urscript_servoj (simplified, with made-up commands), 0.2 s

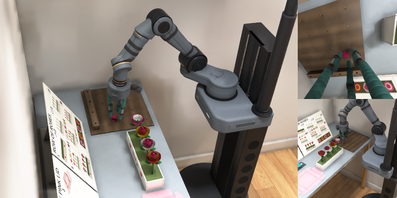R joints 48 -56 32 113 -21 39 -23, 523 -98 49, 5 -10 -99, -51 85 -11, 38. Torso joints 717. Base. Camera 821 1331 1332, -23 -74 -63, -96 27 5
servoj([0.8367, -0.9771, 0.5621, 1.9667, -0.3693, 0.6751, -0.4099])
rq_move(180)
set_torso([0.717])
set_base([0.000, 0.000, 0.0000])

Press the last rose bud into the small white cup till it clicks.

servoj([0.7914, -0.9368, 0.5786, 1.9188, -0.3899, 0.7468, -0.0972])
